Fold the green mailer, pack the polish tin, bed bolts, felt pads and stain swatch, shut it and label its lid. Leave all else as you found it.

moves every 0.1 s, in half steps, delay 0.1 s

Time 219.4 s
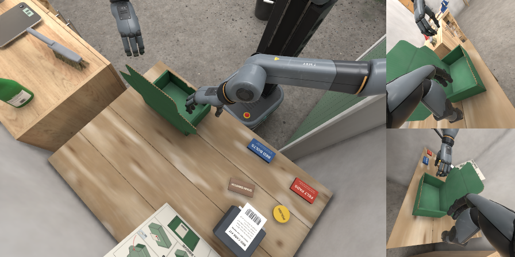C570 R446637378490599497529500404040t517519623i526575625m506575625r485575621e474573483 L507656324496599484591497458070t517496624i528410625m506410625r483409621e616584308

R497496504
R500500500500500500500
hold
hold
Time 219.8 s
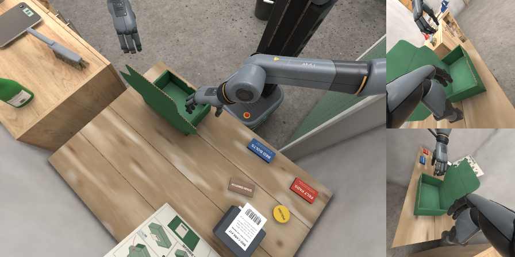C570 R445636379493600500525502403040t517519623i526575625m506575625r485575621e474572482 L507656324495599484590497457070t517496624i528410625m506410625r483409621e616584308

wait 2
L502500500
L504498501
L506498501
hold
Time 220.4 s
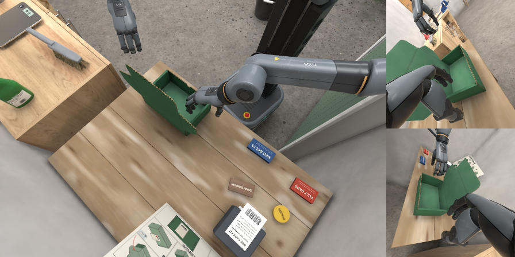C570 R445636379493600500525502403040t517519623i526575625m506575625r485575621e474572482 L507656324495599484590497457070t517496624i528410625m506410625r483409621e616584308

hold
hold
Le504514503
Le509546509
Le516564514
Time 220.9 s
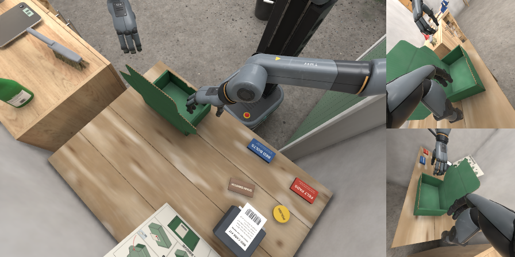C570 R445636379493600500525502403040t517519623i526575625m506575625r485575621e474572482 L508656324495599484590498457070t517496624i528410625m506410625r483409621e617585309

Le513572520
Le510576526
Le508578531
L500500500498498500500e503578537
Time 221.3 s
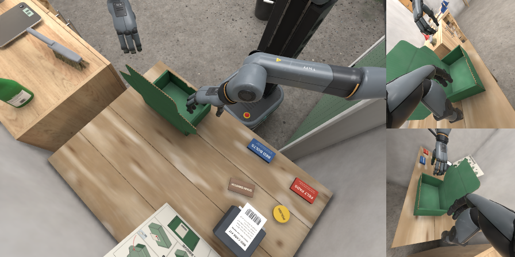C570 R445636379493600500525502403040t517519623i526575625m506575625r485575621e474572482 L508656324495599485590498457070t517496624i528410625m506410625r484409621e620600313

Le498578542
L500502500e493578549
Le486576555
Le481572562
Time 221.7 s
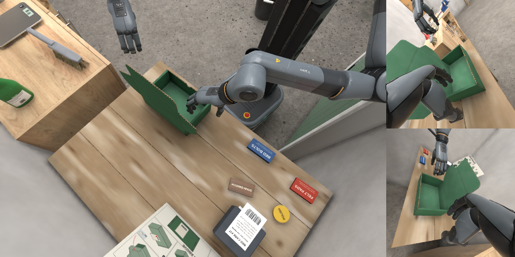C570 R445636379493600500525502403040t517519623i526575625m506575625r485575621e474572482 L508656324495599484591498458070t517496624i528410625m506410625r484409621e619617322

L502500500e474568567
L502500502e469562572
L500502502e463556574
Le457548577
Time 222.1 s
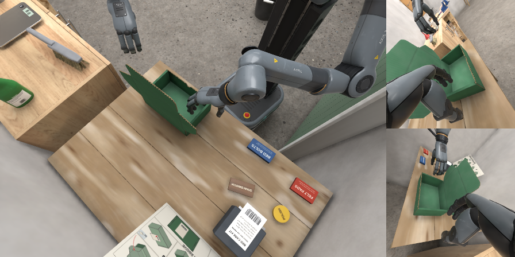C570 R445636379493600500525502403040t517519623i526575625m506575625r485575621e474572482 L508656324495599484591498458070t517496623i528410625m506410625r484409621e614632336

L500502502500500498500e452540580
Le448530579
Le462518555
hold
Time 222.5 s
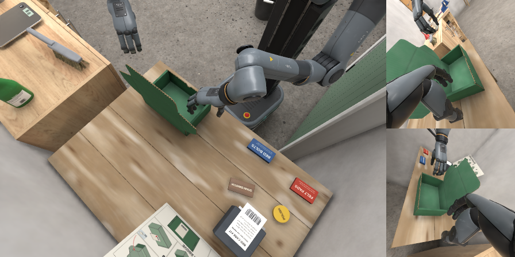C570 R445636379493600500525502403040t517519623i526575625m506575625r485575621e474572482 L508656324495599485591498458070t517496623i528410625m506410625r484409621e605641353

L500498500
hold
hold
L535502471506482501500t500503500i500498500m500498500r500498500e536500485
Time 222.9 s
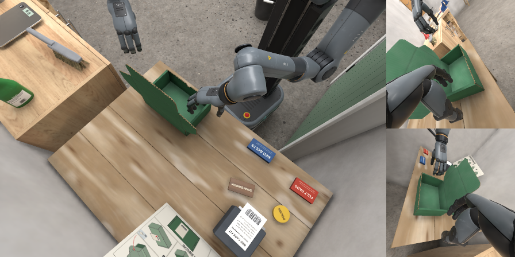C570 R445636379493600500525502403040t517519623i526575625m506575625r485575621e474572482 L508656324495599484591497458070t517496623i528410625m506410625r484409621e603641356

L571502439510466499500t500505500i500495500m500495500r500495500e561504486
L589502428512458500500
L587502428514458500500m500497500
L583504425512458500500
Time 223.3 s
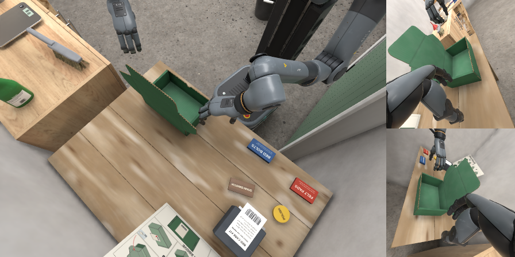C570 R445636379493600500525502403040t517519623i526575625m506575625r485575621e474572482 L520656314498599489597499477078t517500624i528406625m506406625r483406621e612642355

L579504424510458499500
L576504420508456501500
L571502415506456501500e514500500
L567504411504456501500e507498495
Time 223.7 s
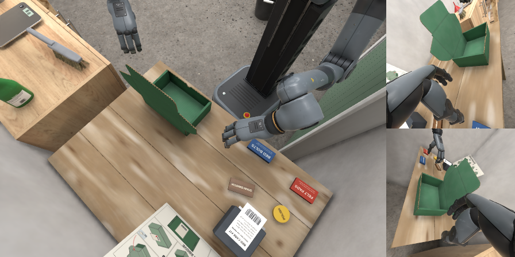C570 R445636379493600500525502403040t517519623i526575625m506575625r485575621e474572482 L537657297499600498600501509080t517501623i528405625m506405625r483405621e619643356

L561504410502456500500e504496488
L557504409500456498500e502494484
L558502407498458498500e499492480
L558502405498458500500
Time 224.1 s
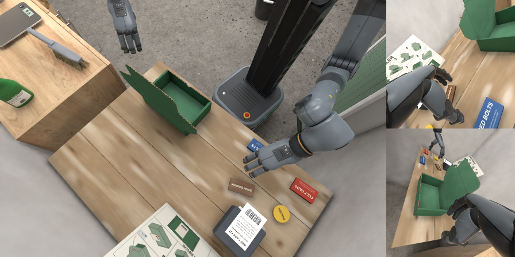C570 R445636379493600500525502403040t517519623i526575625m506575625r485575621e474572482 L551658278499600501591500542080t517501623i528405625m506405625r483405621e620642353

L558502405498456500500
L556504407498456500500
L552508406498456500500
L545526409498456500500
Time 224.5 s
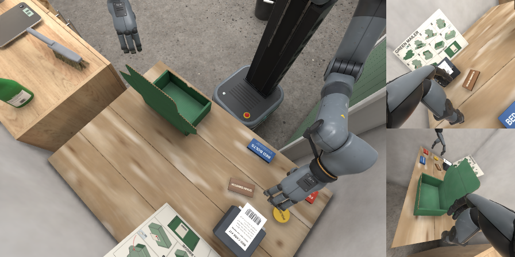C570 R445636379493600500525502403040t517519623i526575625m506575625r485575621e474572482 L563659257499600500573500568080t517501623i528405625m506405625r483405621e619639347

L534540416498460500500
L517548438498472498500
L503544462496484497500
L498528486496492499500
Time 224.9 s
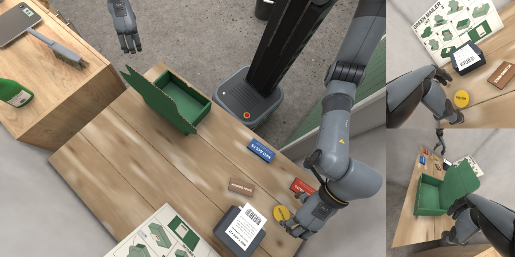C570 R445636379493600500525502403040t517519623i526575625m506575625r485575621e474572482 L571667240499600501551499586080t517501623i528405625m506405625r483405621e615635341

hold
hold
hold
R500500500 L494524497
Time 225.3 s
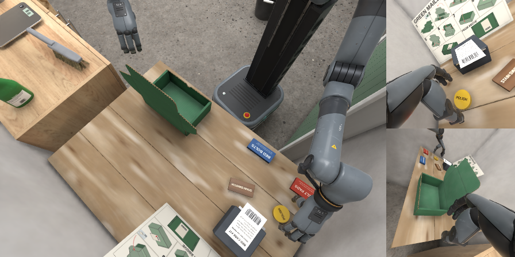C570 R445636379493600500525502403040t517519623i526575625m506575625r485575621e474572482 L571670238500600499548501588080t517501623i528405625m506405625r483405621e615635341

L491548495502502498500
L492558497
L496554499
L500534502
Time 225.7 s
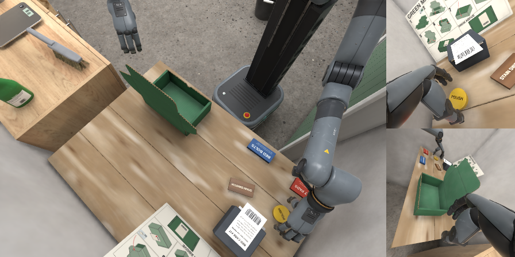C570 R445636379493600500525502403040t517519623i526575625m506575625r485575621e474572482 L570678237500600501548499588080t517501623i528405625m506405625r483405621e613635340

hold
hold
hold
hold
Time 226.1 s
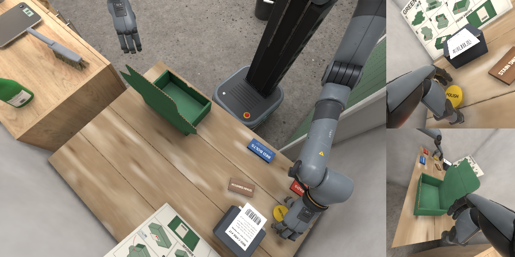C570 R445636379493600500525502403040t517519623i526575625m506575625r485575621e474572482 L570683237500600500548500588080t517501623i528405625m506405625r483405621e613635341

hold
L500502500
L500506500
L500508500
L500510500
L500510500
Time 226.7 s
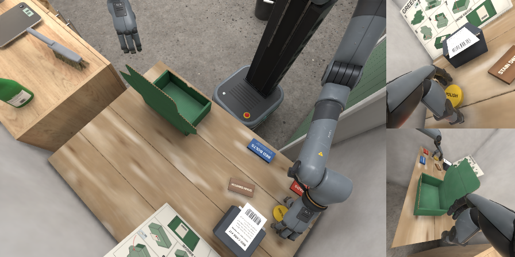C570 R445636379493600500525502403040t517519623i526575625m506575625r485575621e474572482 L570684237500600500548499588080t517501623i528405625m506405625r483405621e613635341

L500500500
hold
hold
L500500500
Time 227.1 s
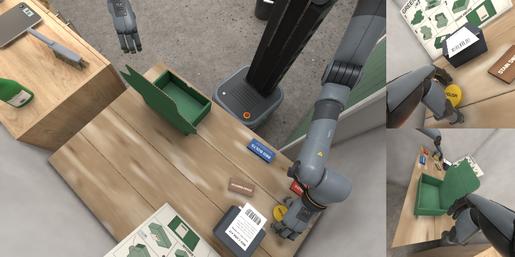C570 R445636379493600500525502403040t517519623i526575625m506575625r485575621e474572482 L570684237500600500548500588080t517501623i528405625m506405625r483405621e613635341

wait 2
Lt500497500i500503500m500503500r500502500
Lt500495500i499505500m500505500r500504500
Lt500495500i499506500r500504500
Lt500495500i499506500m500505500r500504500
Lt500495500i499505500m500505500r500504500
